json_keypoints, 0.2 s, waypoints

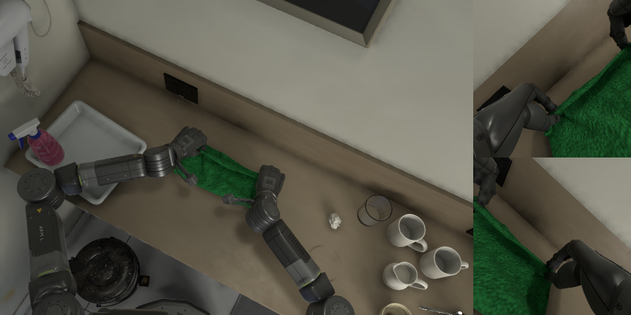R 648 -32 24, 30 6 -95, 93 20 31, 0, tips 16 37 125, 25 48 125, 8 49 127, -10 43 56, -22 42 51. L 650 190 23, 30 -7 -95, -93 20 -31, 0, tips 16 -37 125, 23 -48 125, 8 -49 126, -11 -43 56, -22 -41 51. Camera 168 -90 1258, 38 12 -92, 45 -89 6
{"right": {"points": [611.4, -40.1, 138.1, 638.4, -34.4, 20.9, 657.0, -30.4, 27.1], "thumb": [15.8, 37.0, 125.0], "index": [24.9, 47.6, 124.9], "middle": [8.3, 49.1, 126.6], "ring": [-10.0, 43.2, 55.9], "little": [-21.9, 41.8, 50.7]}, "left": {"points": [613.4, 197.8, 137.4, 640.4, 191.8, 20.2, 659.0, 187.9, 26.4], "thumb": [15.7, -36.5, 125.3], "index": [23.4, -47.7, 124.8], "middle": [8.3, -48.9, 126.5], "ring": [-10.5, -43.1, 55.8], "little": [-22.0, -41.5, 51.0]}}

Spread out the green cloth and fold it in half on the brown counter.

{"right": {"points": [613.5, -40.2, 138.5, 640.4, -34.6, 21.2, 659.0, -30.6, 27.4], "thumb": [16.3, 52.0, 119.0], "index": [22.4, 45.1, 123.4], "middle": [6.3, 45.1, 122.1], "ring": [-10.0, 42.7, 57.4], "little": [-21.9, 41.8, 52.7]}, "left": {"points": [615.8, 198.7, 138.6, 642.7, 192.7, 21.3, 661.4, 188.7, 27.6], "thumb": [16.7, -52.5, 118.8], "index": [22.5, -46.2, 123.3], "middle": [6.3, -44.9, 122.0], "ring": [-10.5, -43.1, 56.8], "little": [-21.3, -40.4, 52.0]}}
